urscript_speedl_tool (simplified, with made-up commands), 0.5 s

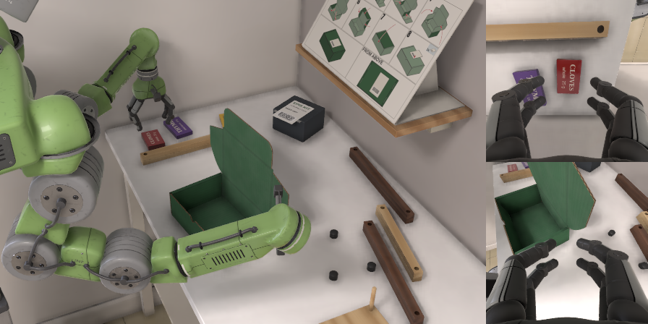R 70 986 1085, -3 68 74, 100 -1 6, 30, tips 18 -24 147, 18 23 146, -18 23 147, -18 -23 146. L -271 1050 1636, 0 100 0, -92 0 -39, 71, tips 18 44 147, 18 -43 147, -18 -44 147, -18 43 147. Base. Camera 1125, 0 59 81, 100 0 0

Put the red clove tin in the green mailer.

right: speedl(in_tool([0.000, -0.001, -0.001, 0.00, 0.00, 0.00]), a=5)
right: rq_move(194)
right: set_thumb([0.000, 0.000, 0.000])
right: set_index([0.000, 0.000, 0.000])
right: set_middle([0.000, 0.000, 0.000])
right: set_ring([0.000, 0.000, 0.000])
left: speedl(in_tool([0.001, 0.003, 0.013, 0.00, 0.00, 0.00]), a=5)
left: rq_move(111)
left: set_thumb([0.000, 0.000, 0.000])
left: set_index([0.000, 0.000, 0.000])
left: set_middle([0.000, 0.000, 0.000])
left: set_ring([0.000, 0.000, 0.000])
set_base([0.000, 0.000, 0.000])
